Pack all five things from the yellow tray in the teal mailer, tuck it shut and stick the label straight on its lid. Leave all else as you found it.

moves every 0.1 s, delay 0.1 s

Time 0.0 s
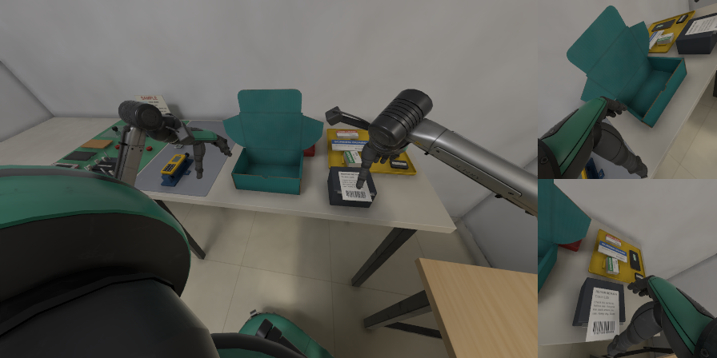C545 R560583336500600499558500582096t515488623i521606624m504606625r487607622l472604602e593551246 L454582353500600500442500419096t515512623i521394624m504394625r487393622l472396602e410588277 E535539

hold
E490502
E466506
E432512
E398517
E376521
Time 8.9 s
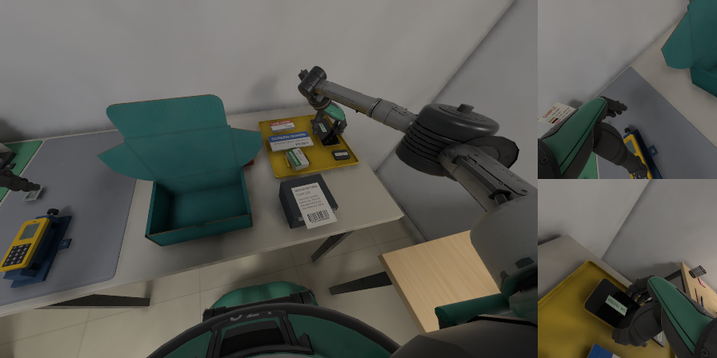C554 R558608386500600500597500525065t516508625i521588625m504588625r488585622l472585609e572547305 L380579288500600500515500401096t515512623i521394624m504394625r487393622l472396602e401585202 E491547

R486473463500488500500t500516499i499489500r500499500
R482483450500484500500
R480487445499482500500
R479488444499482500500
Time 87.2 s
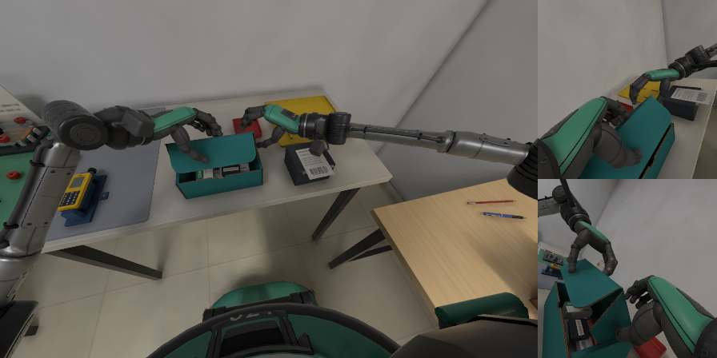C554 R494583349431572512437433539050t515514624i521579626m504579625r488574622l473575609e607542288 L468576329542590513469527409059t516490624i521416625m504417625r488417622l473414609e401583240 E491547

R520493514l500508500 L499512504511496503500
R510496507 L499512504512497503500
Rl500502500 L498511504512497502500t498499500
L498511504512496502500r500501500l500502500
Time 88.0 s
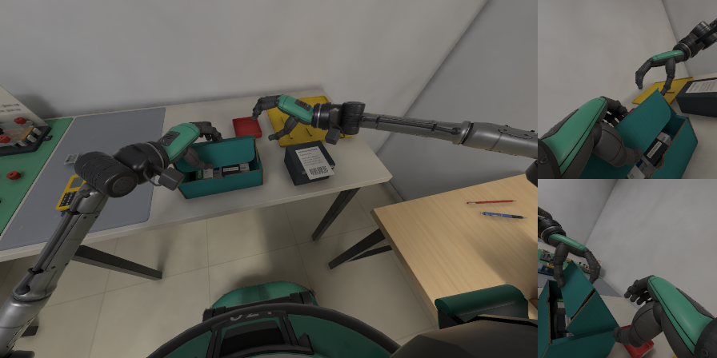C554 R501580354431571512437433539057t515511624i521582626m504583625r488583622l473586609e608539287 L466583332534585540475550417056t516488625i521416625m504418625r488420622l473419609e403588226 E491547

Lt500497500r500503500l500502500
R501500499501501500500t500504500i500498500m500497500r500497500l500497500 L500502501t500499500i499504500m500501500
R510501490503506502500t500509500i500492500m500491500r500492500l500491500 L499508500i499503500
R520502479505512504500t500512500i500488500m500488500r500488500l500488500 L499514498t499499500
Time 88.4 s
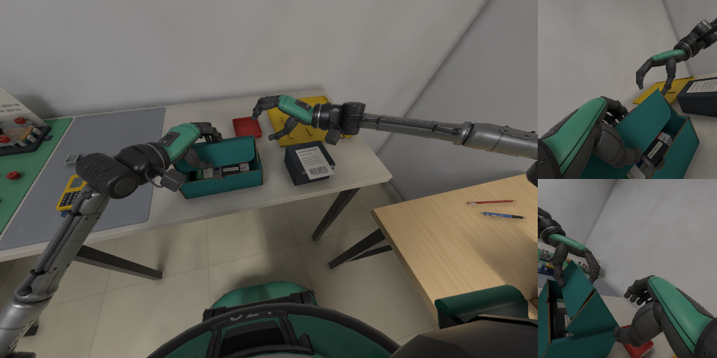C554 R501580353431571513437432539054t515513624i521581626m504581625r488582622l473583609e608539287 L467583332534585541475550417055t516488624i521417625m504420625r488424622l473422609e403589226 E491547

R522503476505514504500t500511500i500488500m500488500r500488500l500488500 L500514497498500501500t499499500i500502500m500499500
R518502481504511502500t500502500i500498500m500499500r500494500l500495500 L500509497495500503500t498499500
R513503487504508502500t501511498i500494499m500497499r500496500l500497500 L500506499493500504500
R511503489503507502500t500501500i500497500m500498500 L500505500492499504500
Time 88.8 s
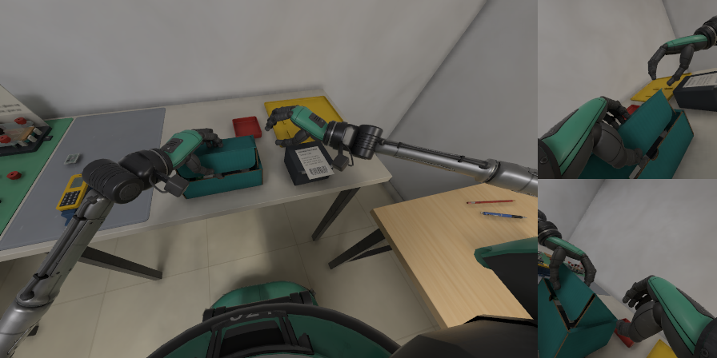C554 R509580346432567529447427544033t515523624i521571626m504571625r488570622l473571609e617547273 L466587331532587538474547416058t516490624i521417625m504418625r488423622l472422609e403589225 E491547

R512503487503508502500t500502501 L500504499492499505500
R513502487503508502500t500506499i500495499m500497499 L500504499492499505500i500501500
R513502487504508503500t500500501i500500499m500499500 L500503499492499505500
R513502487504508503500t500499500i500501500 L500504499492499505500
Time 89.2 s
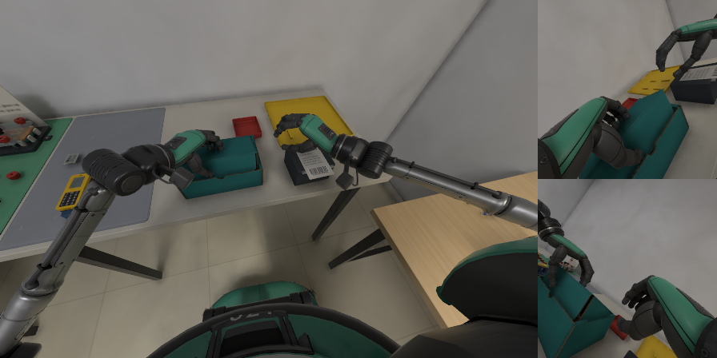C554 R513581341434564539453424545021t515529624i521565625m504567625r488568622l473570609e620556260 L467588330527592530473537411059t516491624i521417625m504417625r488424622l472422609e404588229 E491547

R514503487503509502500 L500504499491500506500t498497500
R516503485503510502500 L501504500489500507500
R520504479505513503500 L501505500487499508500t499498500i500502500
R525505474507516504500 L502506500484499510500
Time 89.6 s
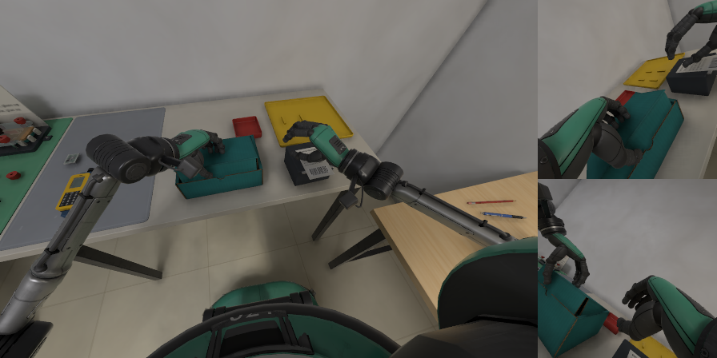C554 R519582335437559550462420547026t515526624i521567625m504567625r488568622l473570609e618566244 L467589329519596519471524407059t515491624i521418625m504416625r488424622l472422609e404588236 E491547

R529506471507518505500 L502507500483499511500
R529505470507519505500 L502507501483500511500
R528505469508519505500 L501507501486500509500
R526507470508519505500 L501506501489500507500i500498500m500501500r500492500l500495500
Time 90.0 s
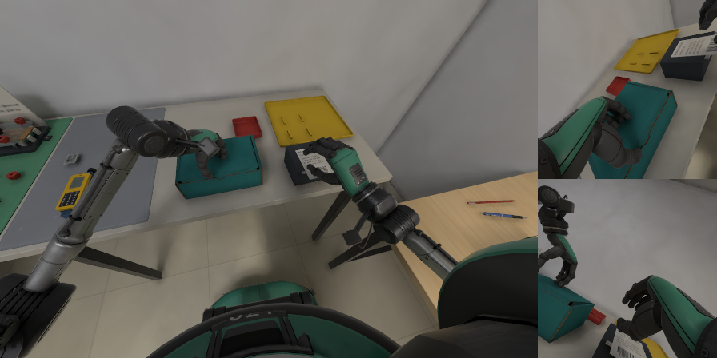C554 R531583324448550570478414546026t515526624i521567625m504567625r488568622l473570609e607576212 L467592328504600498471499404057t515490624i521419625m504416625r488424622l472422609e408585249 E491547

R523514475508518505500 L501506500493500504500
R520523482507517505500 L501506500496500502500m499500500l500495500
R515535492507516505500 Ll500496500
R509538498506514504500 Lm500500501
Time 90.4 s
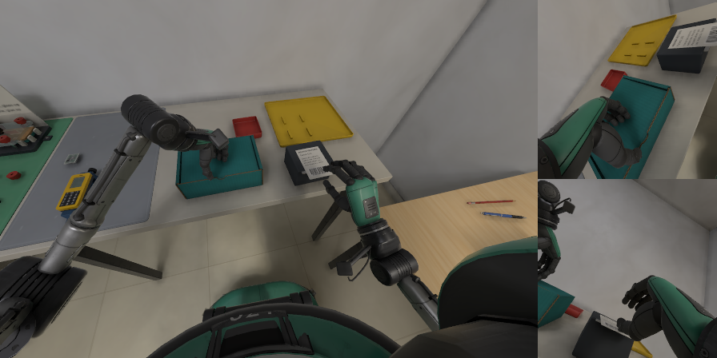C554 R541590315465539585494408540026t515526624i521567625m504567625r488568622l473570609e590575190 L467593328499600490471491405057t515489624i521417625m504416624r488416622l472416609e411583255 E491547

R503525501503509502500
R500509501501503501500 Lm500500502
Lm500500502
Li500498501
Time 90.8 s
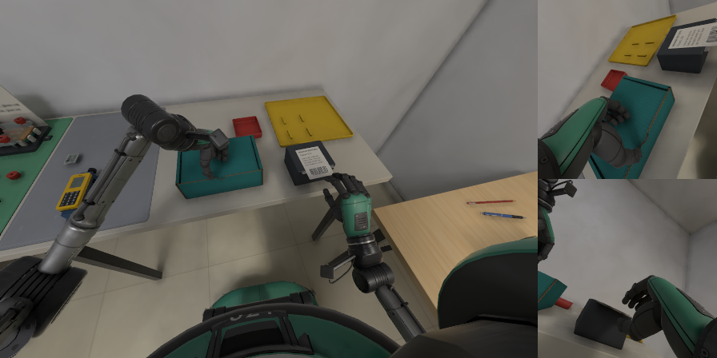C554 R543598315473534590501407536026t515526624i521567625m504567625r488568622l473570609e579579188 L467593328499600491471491405057t515489624i521418625m504417625r488416622l472414609e411583255 E491547

Li500499500
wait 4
Lm500499502
R499500502t500503500i500497500m500497500r500496500l500496500 L499500500t500496500i500504500m500504501r500504500l500503500
R498500506t501505499m500498499 L498484501t500490500i500510500m500509500r500509500l500509500
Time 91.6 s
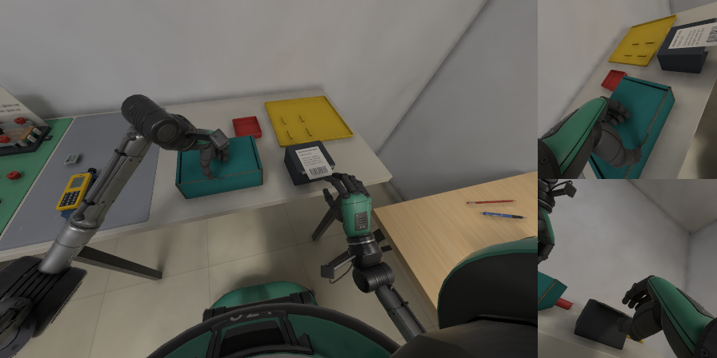C554 R543598315473534590501407536026t515526624i521567625m504567625r488568622l473570609e580579188 L467593328499600491471491405057t515489624i521416625m504417625r488416622l472414609e411583255 E491547

R497500509t500500501i500499500m500499500r500499500l500499500 L493470505499498500500t500488500i500512500m500512500r500512500l500511500
R497499511t500501500i500499500m500499500r500499500l500499500 L482469515502494499500t500489500i500512500m500513499r500512500l500511500
R497499511t501510497i500494498m500497499 L472480523503491499500t500490500i500512500m500512500r500512500l500511500
R496500511t500501500i500499500m500501500 L464488528504489498500t500490500i500511500m500511500r500511500l500511500
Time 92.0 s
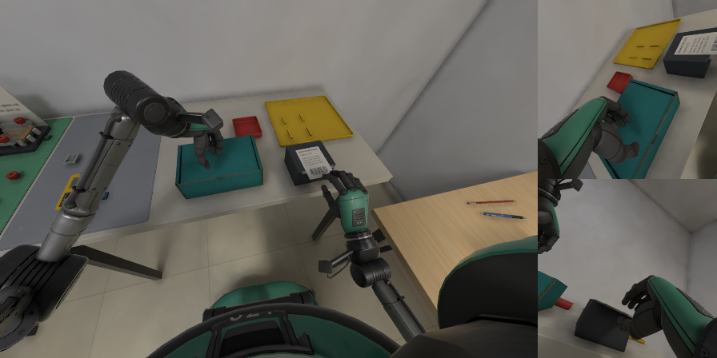C554 R542598318473534590501407536022t515528625i521565625m504565625r488565622l473568609e579581190 L464584330499600491474491404034t515478624i521429625m504429625r488428622l472425609e411580259 E491547

R496500510t500506499i500498500m500499500 L462491531505488498500t500492500i500505500m500505500r500505500l500505500
R497500510t499495502i500503501m500501501 L461492532506487498500t500496500i500504500m500503500r500504500l500505500
R498499509m500499501 L465493528505488499500t500500499i500501500
R499500505 L479496516t500495498i500505499m500503499
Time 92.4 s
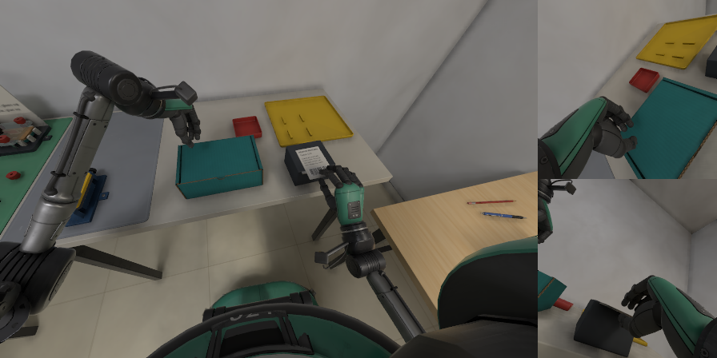C554 R541598322473534590501407536014t515534624i521562625m504564625r488564622l473567609e578585194 L450580343503600497490497401015t515468625i521438625m504438625r488438622l472435610e408577260 E491547

Lt500499500i500501500m500501500
Lt500495499i500502499m500501499
Lt501492498i500504499m500502499
Lt500501500i500499500m500499500
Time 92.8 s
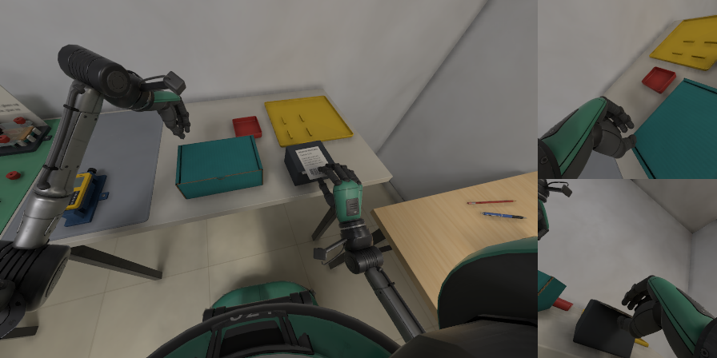C554 R540598324473534590501407536019t515530625i521564625m504564626r488564622l473567609e577586195 L444579347504600500496500400010t515466624i521441625m504440625r488440622l472438609e407576260 E491547

Lm500499501
Rt500505500i500496500m500495500r500495500l500496500 L500500500t499505502
Rt500506500i500495500m500494500r500494500l500495500
Rt500506499i500495500m500494499r500494500l500495500
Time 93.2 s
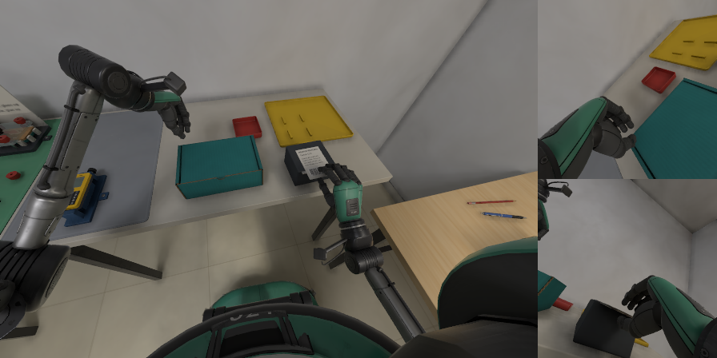C554 R540598324473534590501407536018t515530625i521563625m504563626r488563622l473566609e577586195 L445579347504600500496500400011t515466624i521440625m504440625r488440622l472438609e407576260 E491547

Rt500506500i500495500m500494500r500494500l500495500
Rt500505500i500495500m500494500r500494500l500495500
Rt500504500i500495500m500495500r500494499l500495500
Rt500502500i500494500m500498499r500498499l500495500
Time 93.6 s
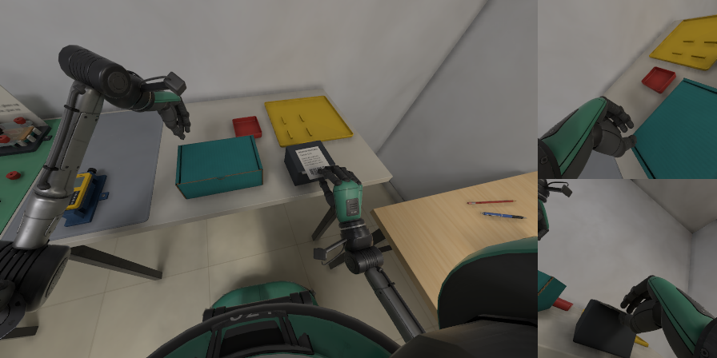C554 R540598324473534590501407536003t515538625i521557626m504555626r488555622l473559609e577586195 L445579347504600500496500400011t515466624i521440625m504440625r488440622l472438609e407576260 E491547

Rt500504499i500499500m500498499r500498499l500493500
Rt501510496i500497498m500497498
Rt502516494i500495497m500495498
Rt502517494i499494497m501494497r501497499e506499502
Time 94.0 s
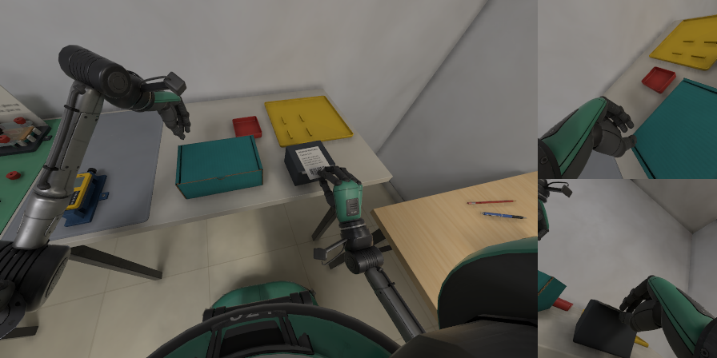C554 R540598324473534590501407536000t515539625i521553625m504554626r487554622l473552609e578586195 L445579347504600500496500400011t515466624i521440625m504440625r488440622l472438609e407576260 E491547

R500500500r501496498e515497505
Re522496509
Rt502515494i500495498e525495511
Re527494513
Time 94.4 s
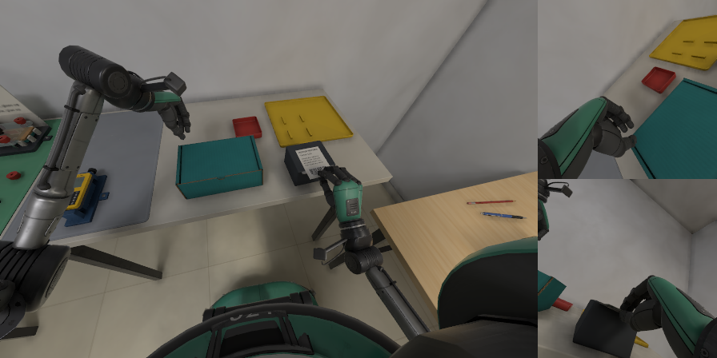C554 R540598324473534590501406535000t515541624i520552624m505554626r488554622l473550609e582585197 L445579347504600500496500400011t515466624i521440625m504440625r488440622l472438609e407576260 E491547

Re528493515
Re528492517
Re529491519
Re530489522
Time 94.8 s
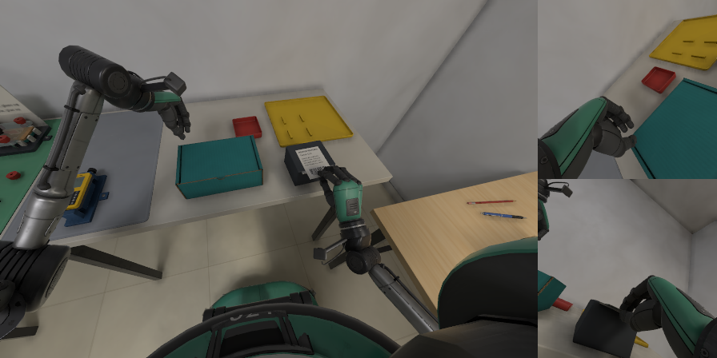C554 R540598324473534590501406535000t515541624i521552624m505554626r488554622l473550609e594582202 L445579347504600500496500400011t515466624i521440625m504440625r488440622l472438609e407576260 E491547

R499500500e530488526
Re529486529
Re528485531
Re526485533
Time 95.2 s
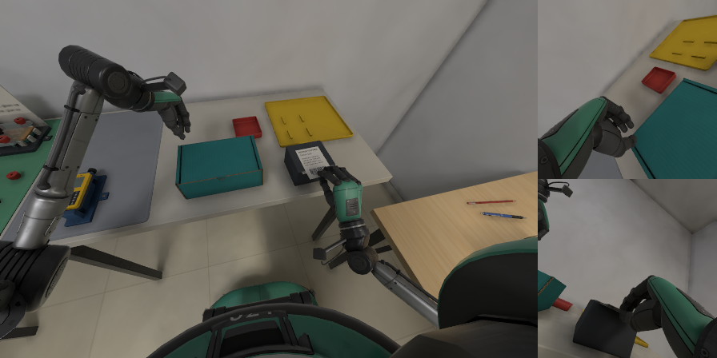C554 R540598324473534590501406535000t515541624i521552624m505554626r488554622l473550609e605577212 L445579347504600500496500400011t515466624i521440625m504440625r488440622l472438609e407576260 E491547

Re523484535
R499500500e520484536
Re517483536
Re513485534
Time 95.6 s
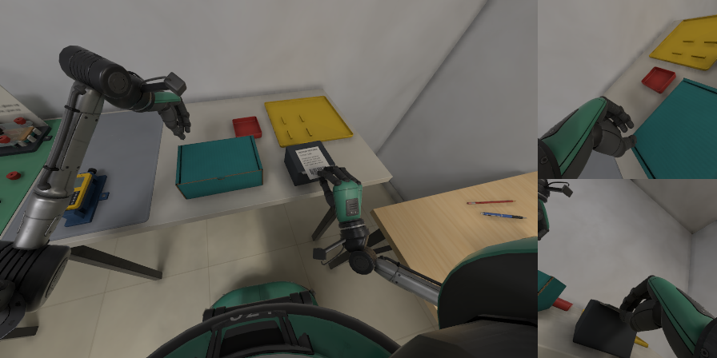C554 R540598324473534590501406535000t515541624i521552624m505554626r488554622l473550609e615571226 L445579347504600500496500400011t515466624i521440625m504440625r488440622l472438609e407576260 E491547

R498500500e511485532
Re507487530
Re506488527
R498500500499499501500e504489524
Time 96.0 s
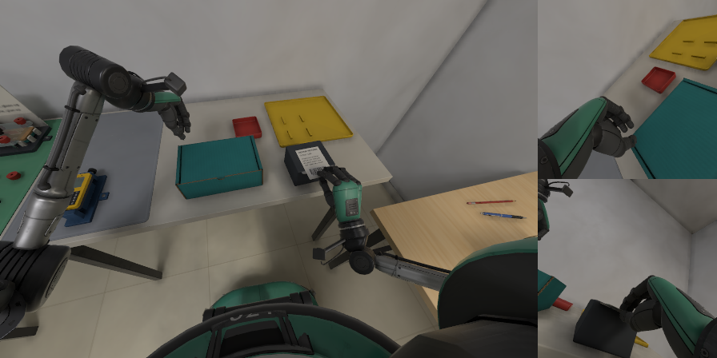C554 R540598324474534590501406535000t515541624i521552624m505554626r488554622l473550609e620565239 L445580347504600500496500400011t515466624i521440625m504440625r488440622l472438609e407576260 E491547

R498500500e503491520
R498497500e502493510
R498493500e501496502
R499487499501500501500
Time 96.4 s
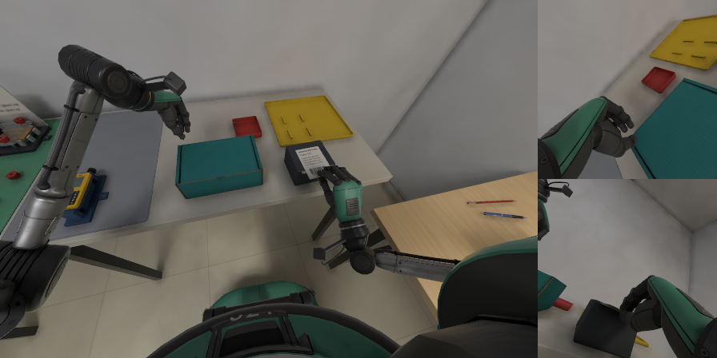C554 R541598324473534590501407536000t515541624i521552624m505554626r488554622l473550609e621561247 L445579347504600500496500400011t515466624i521440625m504440625r488440622l472438609e407576260 E491547

R499479496502500501500
R501468491504500501500t502513495m500494497r500499500
R501460488505500501500
R496459488505500502500
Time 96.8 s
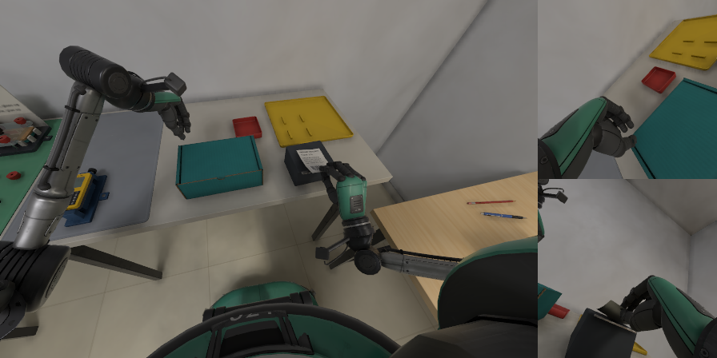C554 R541590322473532591501406533000t515542623i521553625m505553625r488551620l473550609e623557247 L445580347504600500496500400011t515466624i521440625m504440625r488440622l472438609e407576260 E491547

R486465492
R468477499
R453487506500500501500
R444493509499501501500
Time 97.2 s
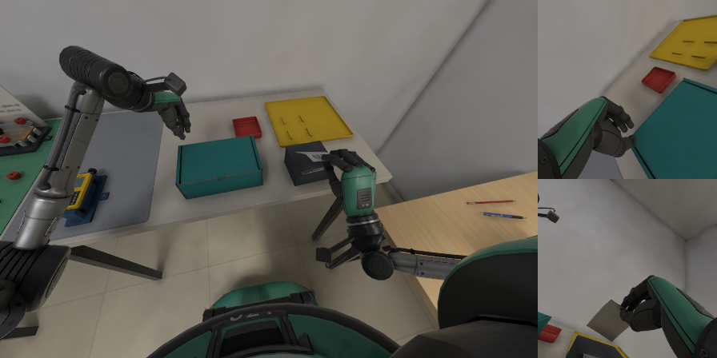C554 R535576320473528592503405530000t515542624i521553625m504553625r488552621l473550609e623555248 L445580347504600500496500400011t515466624i521440625m504440625r488440622l472438609e407576260 E491547

R441494510498501500500e454566505
R440495510498500500500
R439496510498499500500
R440498511498500500500
